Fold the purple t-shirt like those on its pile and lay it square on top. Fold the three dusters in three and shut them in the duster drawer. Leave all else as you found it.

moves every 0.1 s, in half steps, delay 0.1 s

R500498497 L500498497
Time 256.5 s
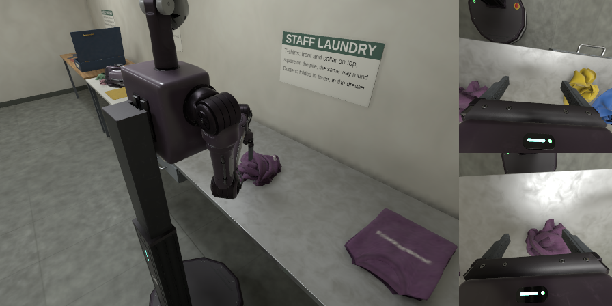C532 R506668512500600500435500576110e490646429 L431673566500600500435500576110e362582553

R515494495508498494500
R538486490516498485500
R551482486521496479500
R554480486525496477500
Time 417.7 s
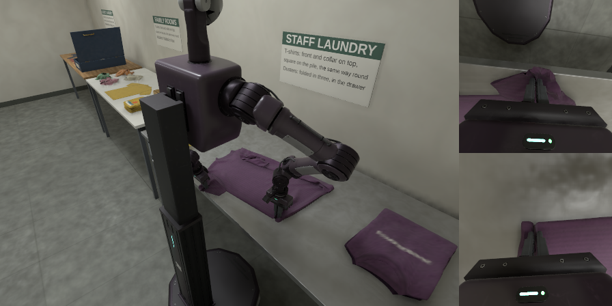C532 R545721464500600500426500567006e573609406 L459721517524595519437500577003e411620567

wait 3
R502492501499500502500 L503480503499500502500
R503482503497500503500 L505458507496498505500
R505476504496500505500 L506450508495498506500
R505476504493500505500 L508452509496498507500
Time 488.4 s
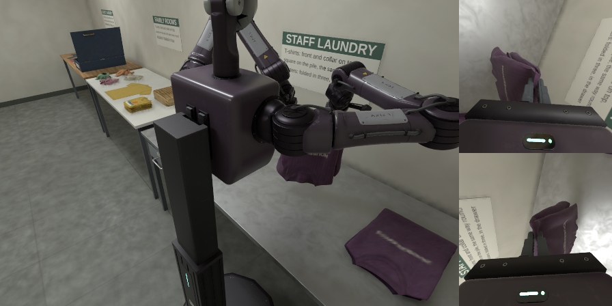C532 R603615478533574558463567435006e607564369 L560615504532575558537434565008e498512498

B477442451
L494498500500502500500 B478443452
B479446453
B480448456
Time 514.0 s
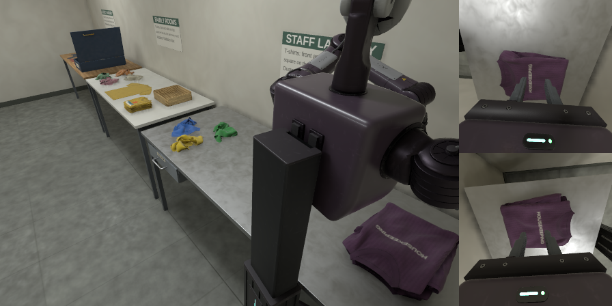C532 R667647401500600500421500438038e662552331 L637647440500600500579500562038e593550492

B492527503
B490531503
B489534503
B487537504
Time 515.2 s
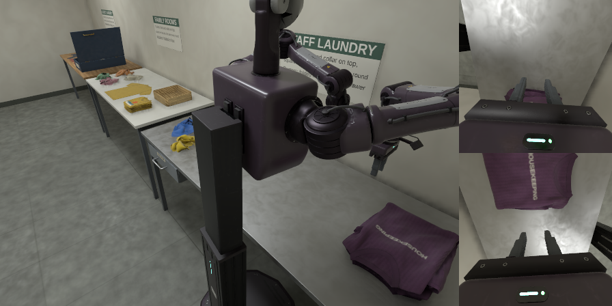C532 R625647445500600500424500435038e624552374 L592647483500600500576500565038e549550532

B479562507
B478564507
B478566507
B477567507
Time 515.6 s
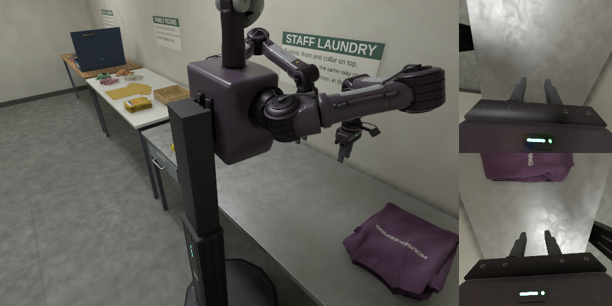C532 R602647468500600500425500434038e603552396 L569647505500600500575500567038e525550552

B477568507
B477569508
B477570508
B476570508
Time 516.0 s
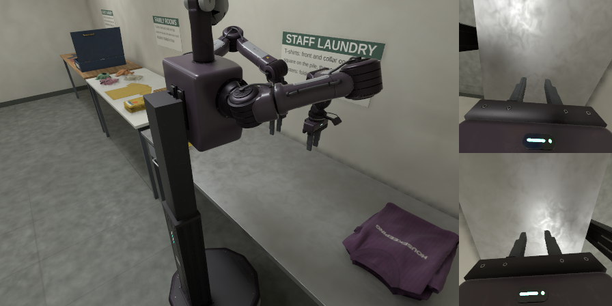C532 R578647491500600500427500432038e580552419 L544647527500600500573500568038e498550574

B476570507
B477569507
B477569507
B477568508
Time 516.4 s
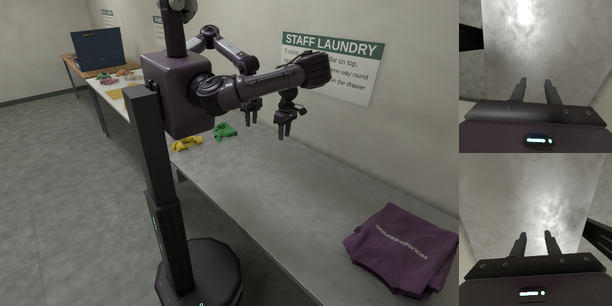C532 R548647517500600500429500430038e550552448 L513647552500600500571500570038e464550600

B478567508
B478566507
B478565507
B479563507
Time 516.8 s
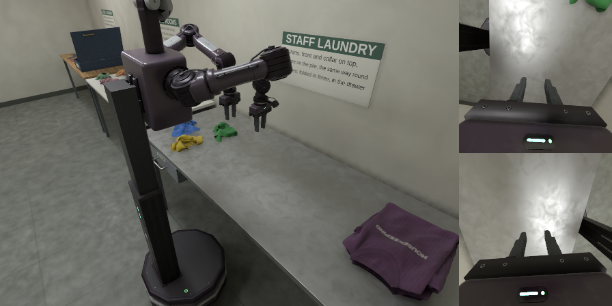C532 R526647536500600500430500429038e532552464 L491647571500600500570500571038e443550615

B479562507
B480559506
B481557506
B482554506
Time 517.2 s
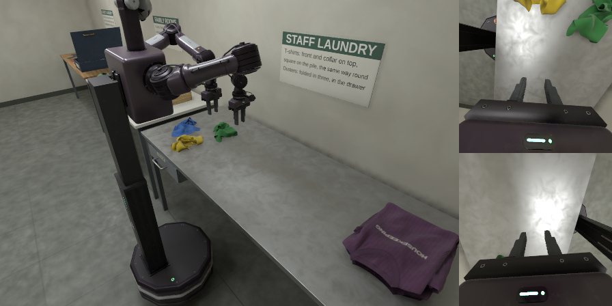C532 R503647555500600500431500427038e510552484 L467647589500600500568500573038e418550633

B483552505
B484549505
B485546505
B486542505
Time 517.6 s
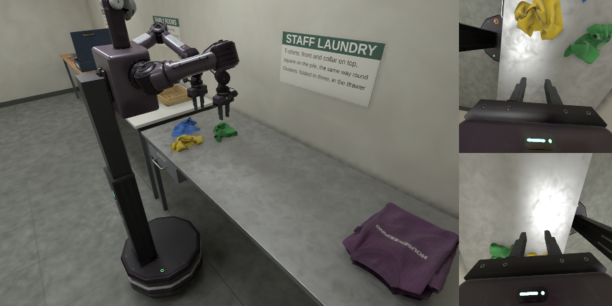C532 R481647573500600500433500426038e487552504 L444647606500600499567500574038e392550651

B487539504
B488535504
B489531503
B491528503
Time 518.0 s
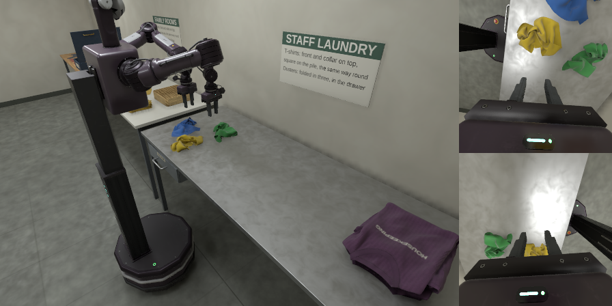C532 R468647583500600500434500425038e476552512 L431647615500600499566500575038e380550658

B492524503
B493520502
B495516502
B496512501
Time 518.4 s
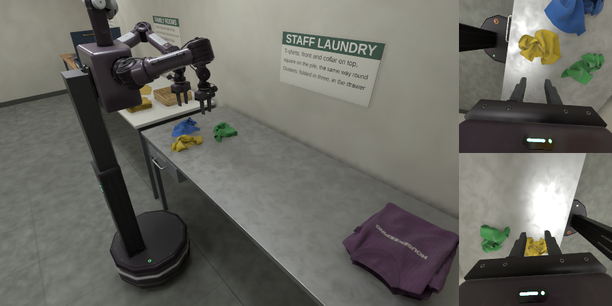C532 R459647589500600500434500425038e467552520 L422647622500600499566500575038e370550665

B497508501
B499504500
hold
hold
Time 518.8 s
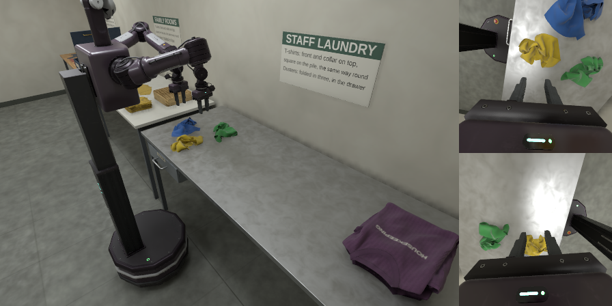C532 R456647591500600500434500425038e464552522 L419647624500600500566500576038e366550667

hold
hold
hold
hold
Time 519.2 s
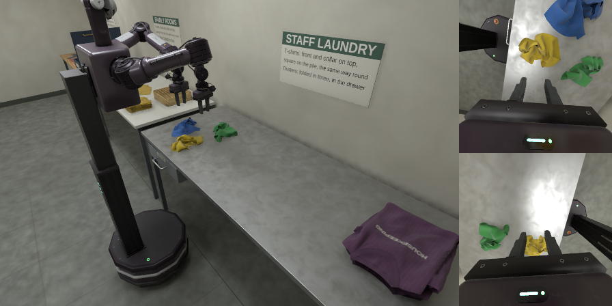C532 R457647591500600500434500425038e464552522 L420647623500600500566500576038e366550667

hold
hold
L501514511494486500500
L502530523487474502500
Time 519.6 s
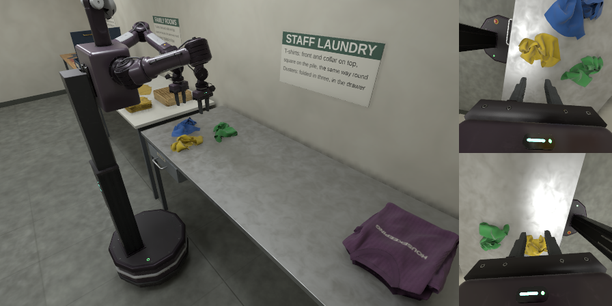C532 R457647591500600500434500425038e464552522 L420647624500600499565501576038e366550667

L499538528485468503500
L501536530486468501500
L501534530486468501500
L502534528486468501500
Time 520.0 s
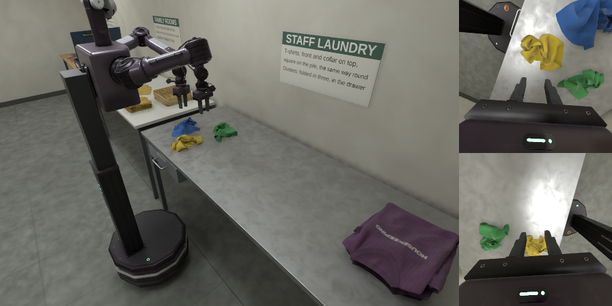C532 R457647591500600500434500425038e464552522 L421655630499599488545511589038e362557672

L502534525486470501500
L505534525486470501500
L505534528485468503500
L505534528485468503500e484528513
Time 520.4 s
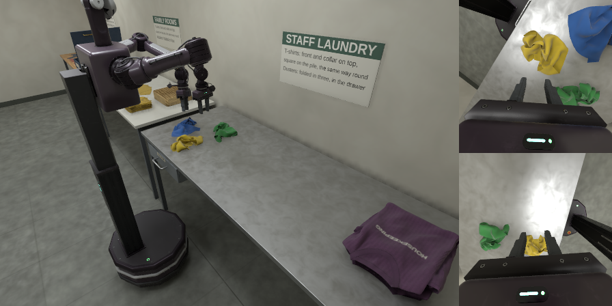C532 R457647591500600500434500425038e464552522 L422663636502597477522522595038e357565677

L503534527486468501500
L503532527486468501500
L503534527486468501500
L505534528486470501500
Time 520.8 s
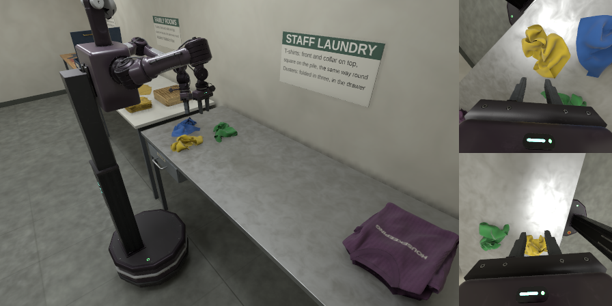C532 R457647591500600500434500425038e464552522 L423671642507594467498533594038e353572679

L505532528486470501500
L508532528486468501500
L506534526486468501500
L508536525486470501500
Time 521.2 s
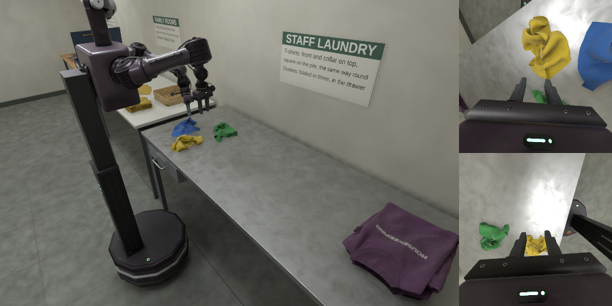C532 R457647591500600500434500425038e464552522 L425678649514590460476543587038e349579681

L512550513489472498500
L518564500490474497500
L521572494490478494500e510552482
L522572493491478492500e514552481
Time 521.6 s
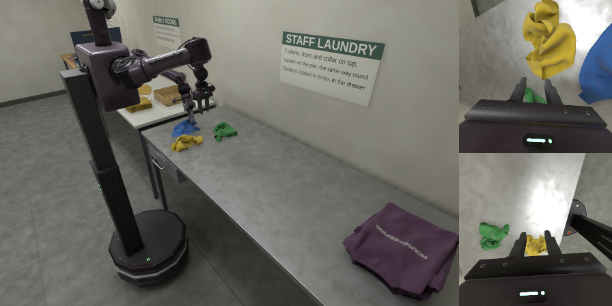C532 R457647591500600500434500425038e464552522 L430693651525585454458552575038e348592679

L521572491492476493500
L519566493494478495500
L510540495495488496500
L503512497
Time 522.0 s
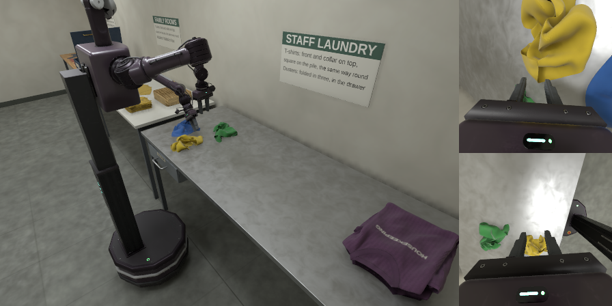C532 R457647591500600500434500425038e464552522 L433706650534582454450557565038e349600675

hold
hold
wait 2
L500498500
L503498500
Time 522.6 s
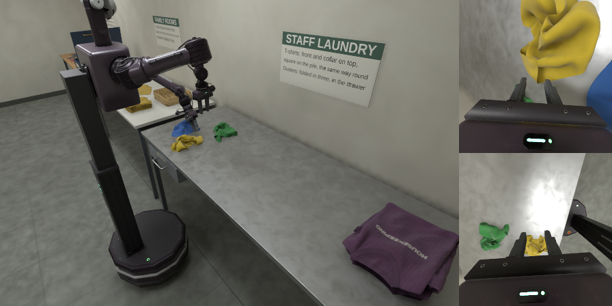C532 R457647591500600500434500425038e464552522 L434706650535582454450557565038e349602674

hold
hold
hold
L501510493
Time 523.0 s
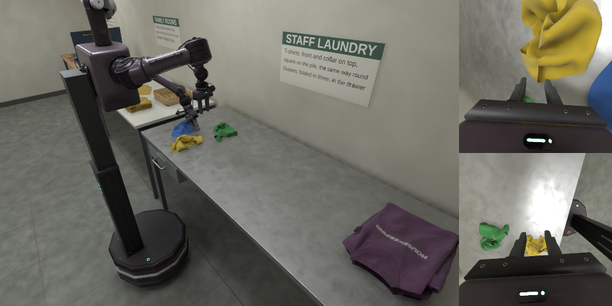C532 R457647591500600500434500425038e464552522 L434706650535582454450557565038e350602674

L505522485501498498500
L507526482
L509526484
L507526482
